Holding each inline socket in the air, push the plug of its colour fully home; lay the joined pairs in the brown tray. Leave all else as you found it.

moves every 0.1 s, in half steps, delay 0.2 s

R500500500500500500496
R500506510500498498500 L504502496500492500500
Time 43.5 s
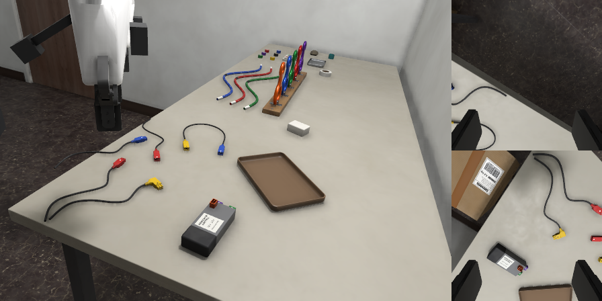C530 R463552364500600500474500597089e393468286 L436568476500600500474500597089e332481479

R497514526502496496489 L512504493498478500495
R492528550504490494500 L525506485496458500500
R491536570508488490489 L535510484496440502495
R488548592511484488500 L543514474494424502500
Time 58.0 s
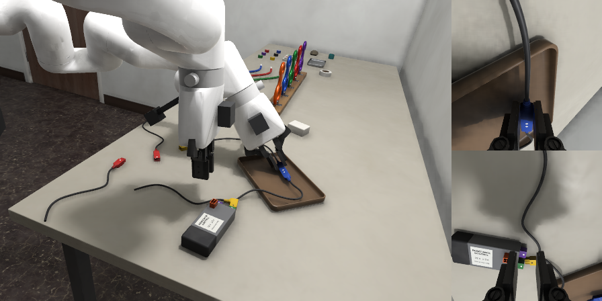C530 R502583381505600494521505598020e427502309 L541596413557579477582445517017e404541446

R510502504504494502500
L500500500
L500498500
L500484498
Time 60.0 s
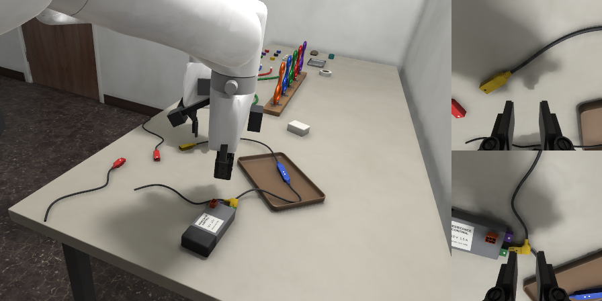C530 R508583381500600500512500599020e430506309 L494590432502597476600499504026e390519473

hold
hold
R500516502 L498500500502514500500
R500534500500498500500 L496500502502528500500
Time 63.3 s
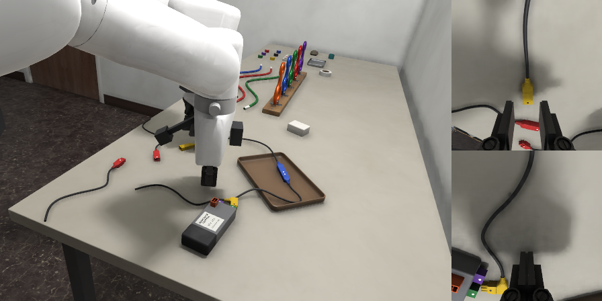C530 R501596389500600500501500600000e430510313 L488590434480597486559500419026e397523463

R527492471500504500500
R521500477
R517506483500502500500
R511516488
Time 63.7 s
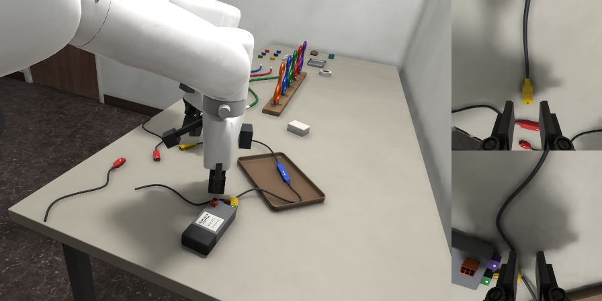C530 R506595384501600500502500600019e432510310 L488590434480597486559500419026e397523463

R504520494
R500524500
R498524502
R498520500
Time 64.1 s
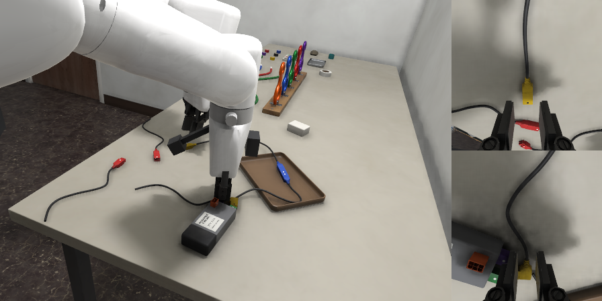C530 R508597382500600500503500600019e433512310 L488590434480597486559500419026e397523463

R496518496500502502481
R496516494
R498514496500500502500
hold
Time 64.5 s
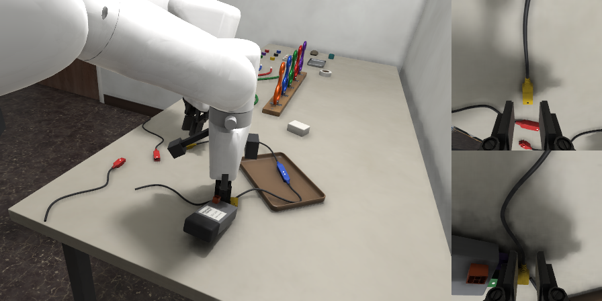C530 R508599382501600500503500600013e433512310 L488590434480597486559500419026e397523463

hold
hold
hold
hold
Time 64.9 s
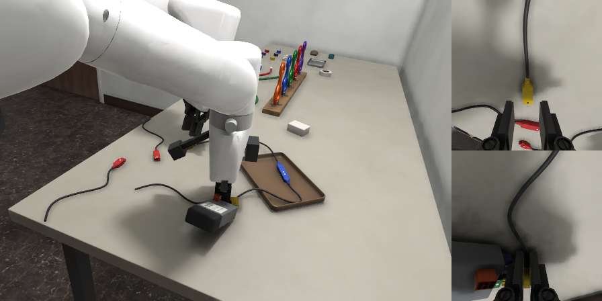C530 R509599382501600500503500600006e433513310 L488590434480597486559500419026e397523463

R494508502
R483508511500498502500
R471508523500496502500
R456508534500494502500
R450514534500492502500
R459496524500492498500
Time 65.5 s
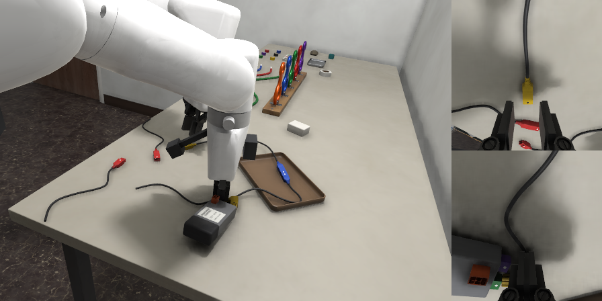C530 R505599385500600500502500600000e432512311 L488590434480597486559500419026e397523463

R461500518500492500500
R478498509
hold
hold
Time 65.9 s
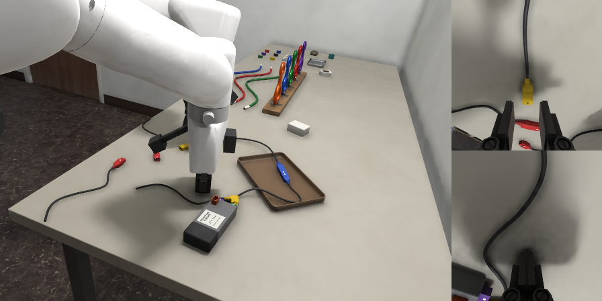C530 R497600389500600500496500600000e430508312 L488590434480597486559500419026e397523463

hold
R496488496500516500518
R492480492500532500500
R490478490500540500500
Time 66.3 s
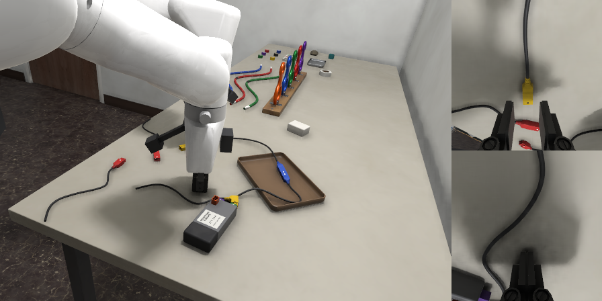C530 R497600389500600500497500600000e429508311 L488590434480597486559500419026e397523463

R487492487500540500500
R483502481500550500500
R481498479500562500500
R479496477500564500500
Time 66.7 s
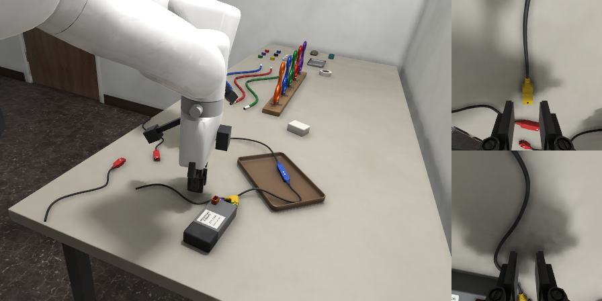C530 R494597386500600500525500597018e427502310 L488590434480597486559500419026e397523463

R479500481500556500500
R487504487500540500500
R492510494500524500500
R496518496
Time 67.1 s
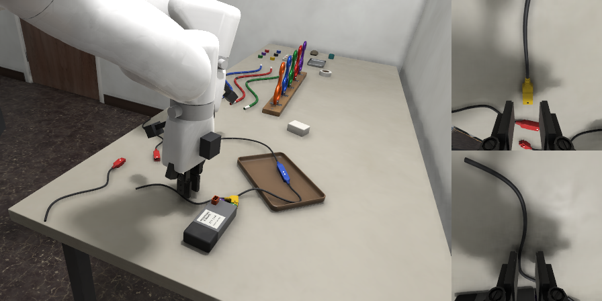C530 R490597382500600500563500578018e423496309 L488590434480597486559500419026e397523463

R498520498500502500500
R500514500
R502506498500500500482
R500502500
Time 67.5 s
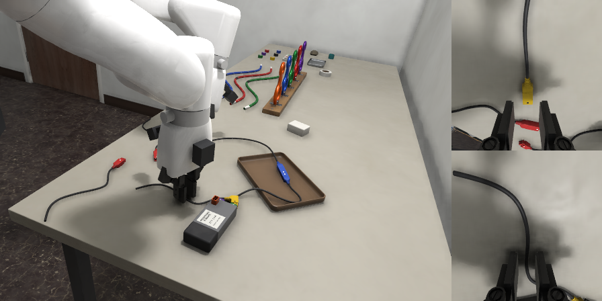C530 R490600382500600500568500573018e424497309 L488590434480597486559500419026e397523463

hold
hold
hold
hold
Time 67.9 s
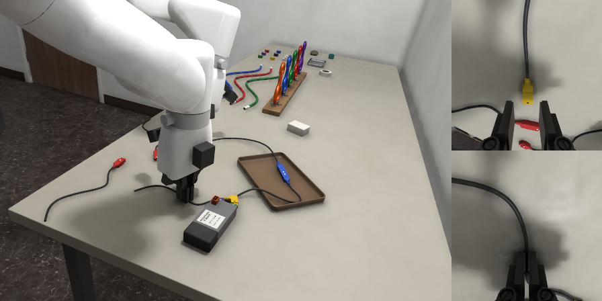C530 R490600381500600500568500573004e424497309 L488590434480597486559500419026e397523463

hold
hold
R500500500500498500500
R500500502500488500500
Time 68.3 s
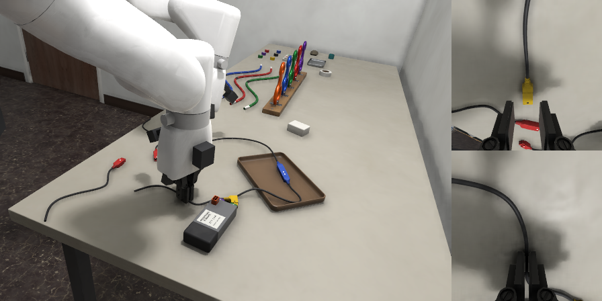C530 R490600381500600500568500573004e424497309 L488590434480597486559500419026e397523463

R500500502500476500500
R500498502500468500500
R498498502500464500500
R494498502500462500500
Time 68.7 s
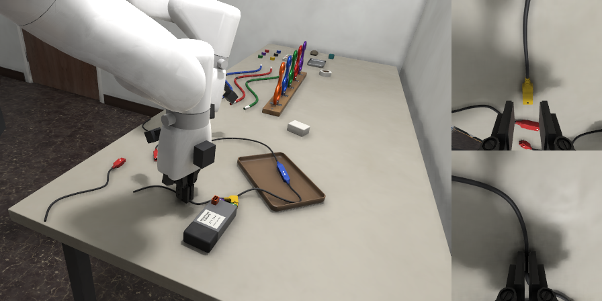C530 R490600382500600500559500581004e424497309 L488590434480597486559500419026e397523463

R488500503500460500500
R480500505500456500500
R474498505500454500500
R472498505500460500500
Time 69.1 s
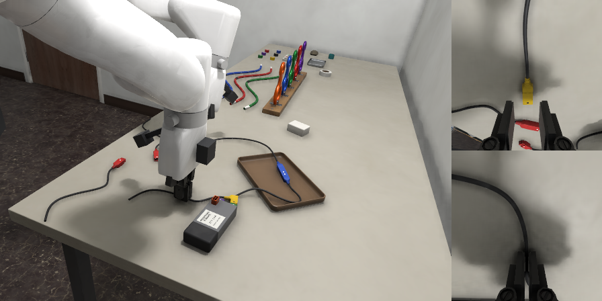C530 R488600382500600500535500594004e425497307 L488590434480597486559500419026e397523463

R478498505500468500500
R490500504500482500500
R496502500
hold
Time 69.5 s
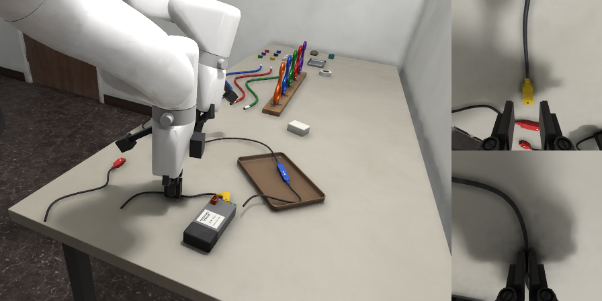C530 R483600383501600500509500600004e424495306 L488590434480597486559500419026e397523463

hold
hold
hold
R484500491500496500500
R469500479500490500500
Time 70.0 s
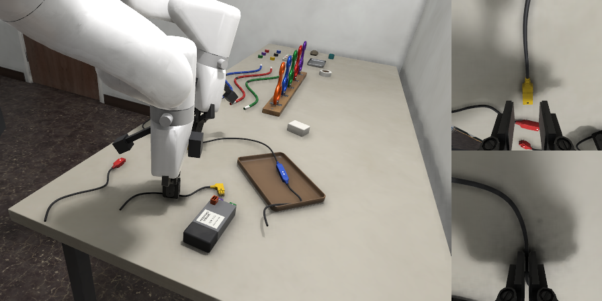C530 R483600383500600500508500600004e424495306 L488590434480597486559500419026e397523463

R449500468500486500500
R444498463500482500500
R436500459500480502500
R438500459500482502500
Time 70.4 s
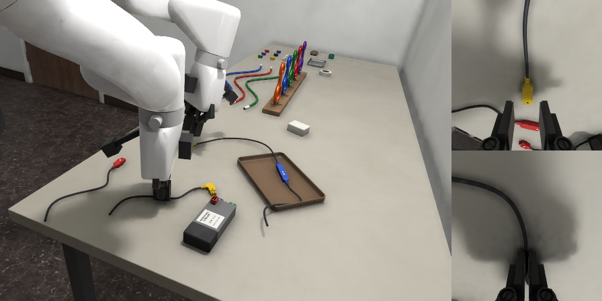C530 R476600379501600500501500600004e420488301 L488590434480597486559500419026e397523463

R449500466500486502500
R465500476500490500500
R483502487
R492500496500498500516
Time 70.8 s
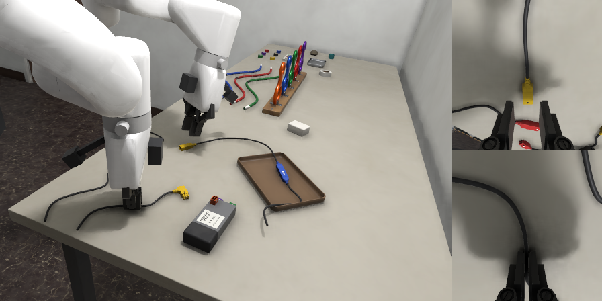C530 R464600371500600500489500599004e415482297 L488590434480597486559500419026e397523463

hold
R500500500
hold
hold
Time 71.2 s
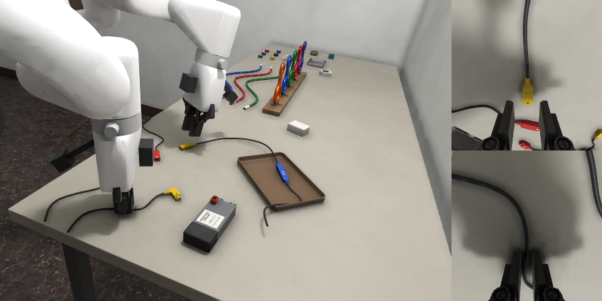C530 R463600370500600500488500599020e415481296 L488590434480597486559500419026e397523463

hold
R500496500
R500480500
R502462502498504500500
R514458509492522494500
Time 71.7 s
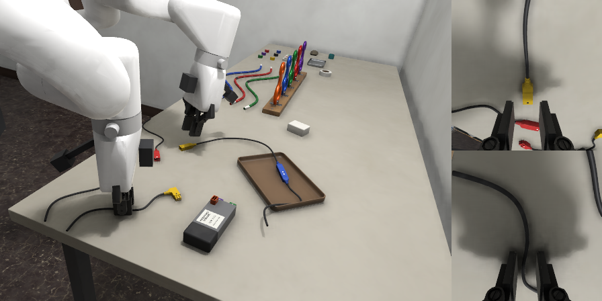C530 R463599370500600500488500599020e414481296 L488590434480597486559500419026e397523463

R527466517483544487503
R539478526475566479500
R551484534471582471500
R555490534472588463500
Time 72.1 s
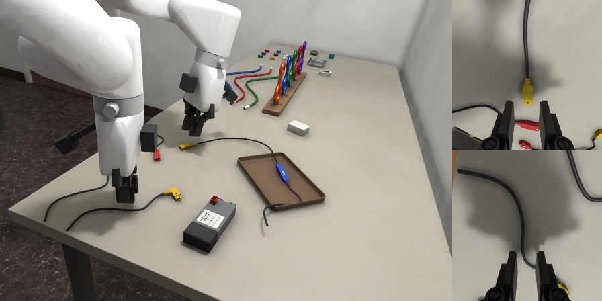C530 R466592372505600492508507599023e412481301 L488590434480597486559500419026e397523463

R554490536474586457503
R549490532480578453500
R541492530484566455500
R531494521488548463500
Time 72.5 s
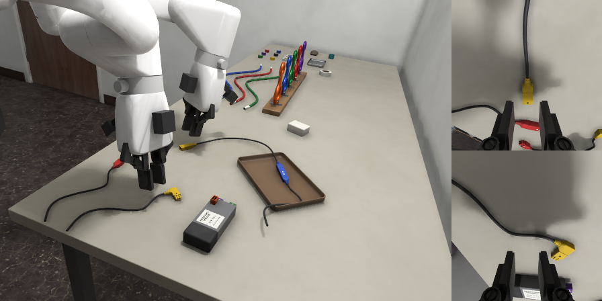C530 R477590379517593468565513574026e413494317 L488590434480597486559500419026e397523463

R523496517491532474500
R512498507495516486500
R506500502498506494500
hold
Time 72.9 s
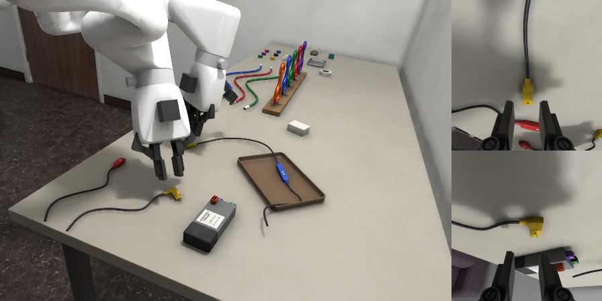C530 R483588383525585455587501550026e412504326 L488590434480597486559500419026e397523463

hold
hold
R506514496500500500497 L500514500500498500497
R510528492500502500500 L500528498500498500496
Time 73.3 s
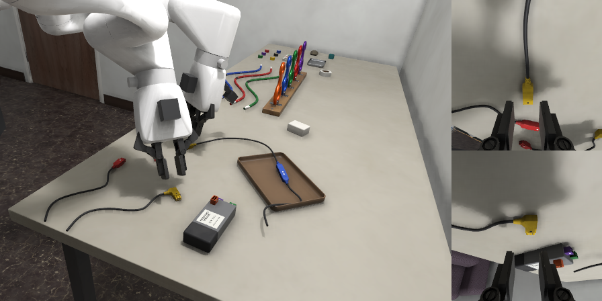C530 R483588383526585454587500549026e412504326 L488590434480597486559500419026e397523463

R515538489 L500540500
R512534491 L502534500500498500500
R506526496 L500528500
R502524496 L500524498
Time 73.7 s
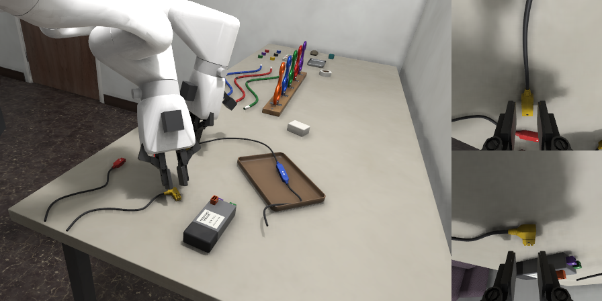C530 R486594382525585454588500548023e414507327 L488596434480597486560500420022e397526464

R500516498 L500514500
R500506500500500500477 L500504500500500500478
hold
L500502500
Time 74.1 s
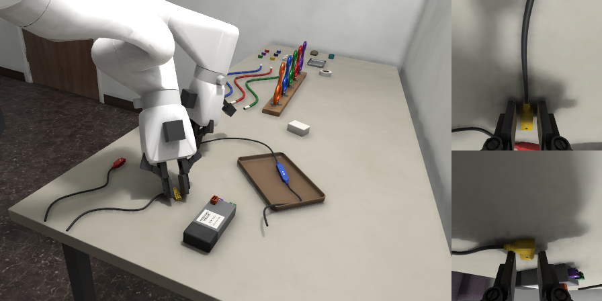C530 R486598381525585453588500548022e414508327 L488599434480597486560500420021e397527464

hold
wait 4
R502498500 L500498500
R502480500 L500482500
R500464502500498500500 L502462498500498498500
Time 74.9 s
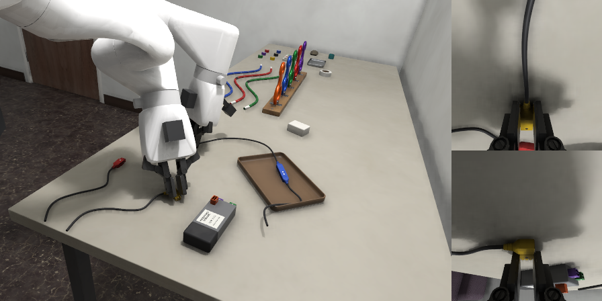C530 R486598382525585454588500548013e414508327 L488599434480597485560500420013e397527464

R497456512504484506500 L513446487500490498500
R495468520507468514500 L519450475500480500500
R497484530511446519500 L523464467500476500500
R494488544515428521500 L523472473500478500500
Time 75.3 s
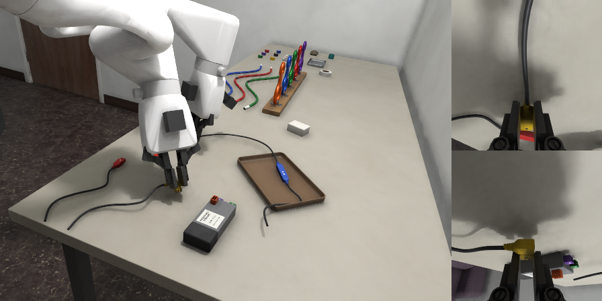C530 R485591383526586457584502554013e413503325 L490592432482597485564500423013e398524462

R490492556515414519500 L515482485500486500500
R494492556515412515500
R494494554516410509500 L500502500
R494490554516408503500
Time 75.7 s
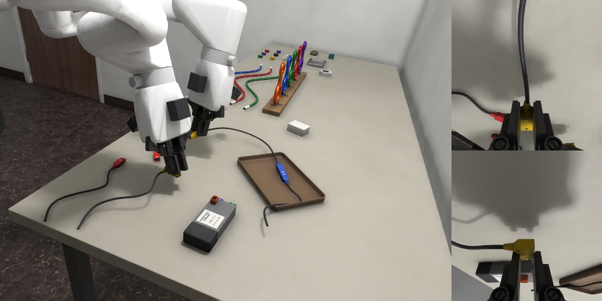C530 R484589392531593479546505589013e414495317 L493587427483597483573500432013e399523458

R490492554514406495500
R492492554513410489500 L500500500
R492492554511412480500
R494492552511414476500
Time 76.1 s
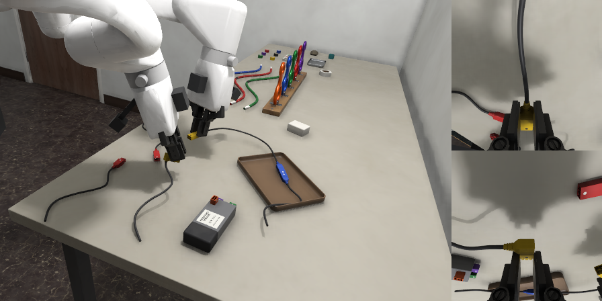C530 R483587403535593509483497599013e417491310 L493587427484597483573500432013e399523458

R496494548509426476500
R504496544507444478500
R512498539505468486500
R521498531504488494500
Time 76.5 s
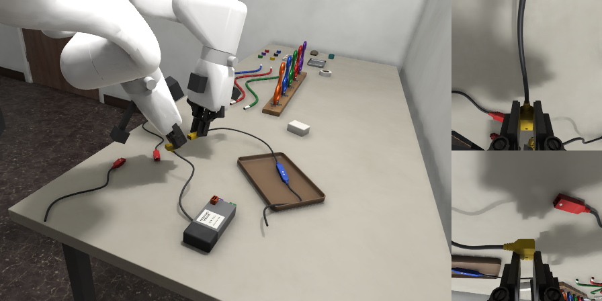C530 R482585413537586534434498575013e421493308 L493587427484597483573500432013e399523458

R517500517
R508502506
hold
hold
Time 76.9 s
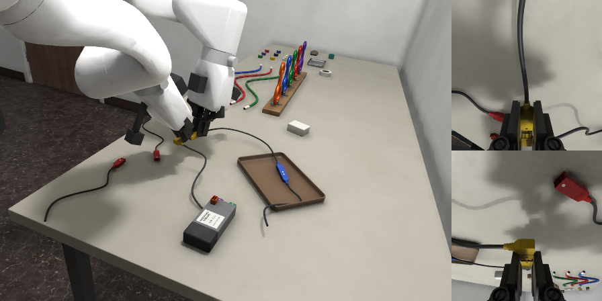C530 R485585418537584540427500568013e423496309 L493587427484597483573500432013e399523458

hold
L498500498500500502500
L496500498500498504500
L496500496500498504500
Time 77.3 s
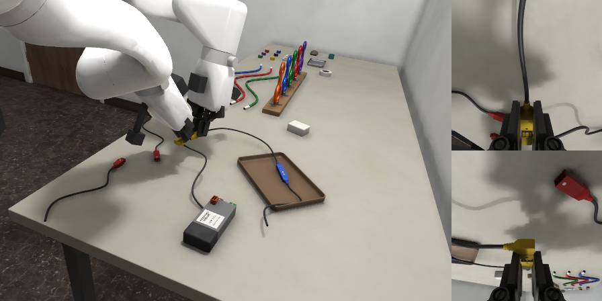C530 R485585418537584540427500568013e423496309 L493587427483597482573500432013e399523457

hold
L498500496
L496500496
R502498500 L496500496
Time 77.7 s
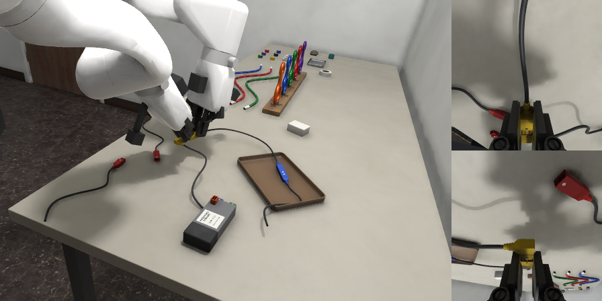C530 R485585418537584540427500568013e423496309 L493587427482597482574502433013e400524456

L498498494498502500500
L496500492
R502496502 L494500490
L493500488498502502500
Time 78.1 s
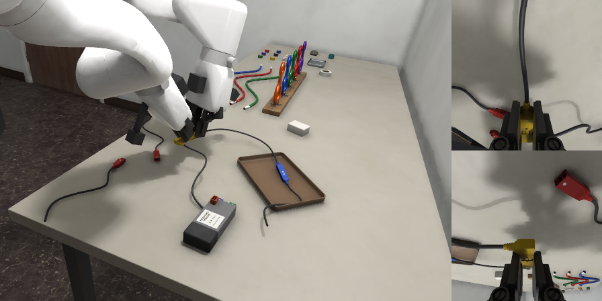C530 R485585418537584539427500568013e423496309 L492587426482597482574501432013e399523457

R506494504502500498500 L493500488
hold
L494504490
hold
hold
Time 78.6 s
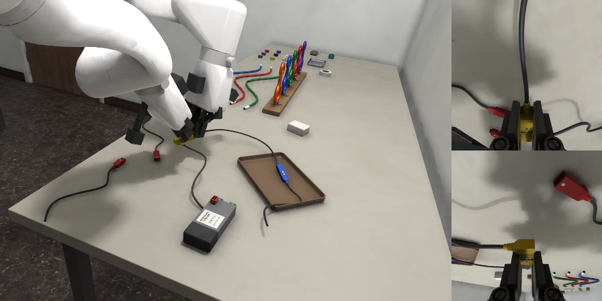C530 R485585418536584539427500568013e423496309 L492587425482597482573501432013e399523458

L494502490
R506494504 L495502488
R508492506 L493502486
L491502482498502504500
R508490506504500496500 L489502479
L489502477
L491502480
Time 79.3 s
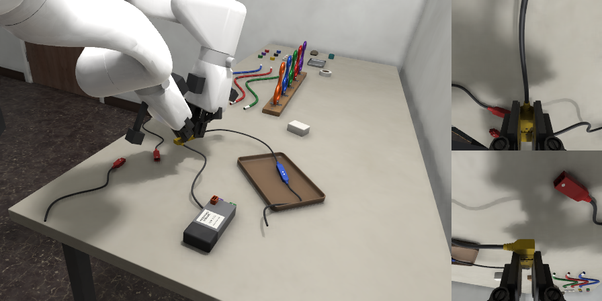C530 R485585418536585539427500568013e423496309 L491587425481597482574501432013e399523458

R508492506 L497502488498502502500
R504498506502500498500 L500502498
R502502504500500498511 L500502504500500500500
hold
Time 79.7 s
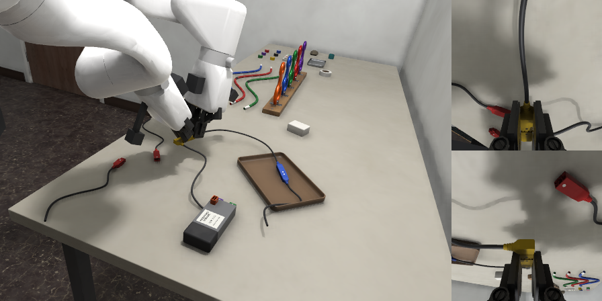C530 R485585418536584540427500568013e423496309 L491587425481596482573501432013e399523457

hold
hold
hold
hold
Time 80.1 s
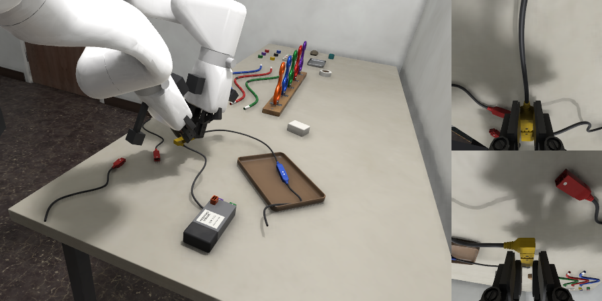C530 R485585418537584539427500568024e423496309 L491587425481597482573501432013e399523458

hold
R498488498500500502500 L502498502
R492478494498500504484
R477482477490500510500
R460504460483498517500
